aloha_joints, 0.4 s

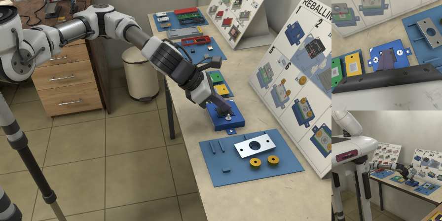R joints -51 83 94 127 137 73 -69, 759 -118 43, 66 -15 -74, -22 -97 0, 0. Torso joints 623. Base. Camera 459 -745 574, 16 77 -61, 96 -27 -9
[-0.893, 1.457, 1.646, 2.215, 2.390, 1.266, -1.207, 0.00, 0.623, 0.000, 0.000, 0.000]

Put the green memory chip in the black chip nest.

[-0.888, 1.486, 1.596, 2.218, 2.325, 1.290, -1.193, 0.35, 0.623, 0.000, 0.000, 0.000]
